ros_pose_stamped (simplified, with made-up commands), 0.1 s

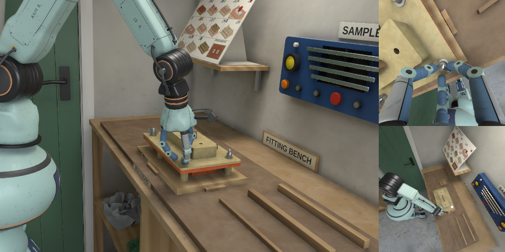R 379 -220 107, 19 9 -98, -88 -42 -21, 21, tips 0 -17 146, 19 9 147, -16 9 147. Base. Camera -24 -1071 475, 43 86 -29, 90 -43 6
pose: {position: {x: 0.3786, y: -0.2199, z: 0.1074}, orientation: {x: -0.842, y: 0.529, z: -0.055, w: 0.089}}
gripper: {position: 0.0214}
thumb: {thumb_x: 0.0000, thumb_y: -0.0173, thumb_z: 0.1464}
index: {index_x: 0.0187, index_y: 0.0089, index_z: 0.1473}
middle: {middle_x: -0.0156, middle_y: 0.0089, middle_z: 0.1469}
base: {forward: 0.0000, left: 0.0000, turn_left: 0.000}

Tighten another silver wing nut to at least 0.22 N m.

pose: {position: {x: 0.3805, y: -0.2184, z: 0.1084}, orientation: {x: -0.765, y: 0.636, z: -0.043, w: 0.095}}
gripper: {position: 0.0190}
thumb: {thumb_x: 0.0000, thumb_y: -0.0185, thumb_z: 0.1465}
index: {index_x: 0.0137, index_y: 0.0088, index_z: 0.1462}
middle: {middle_x: -0.0154, middle_y: 0.0090, middle_z: 0.1470}
base: {forward: 0.0000, left: 0.0001, turn_left: 0.000}
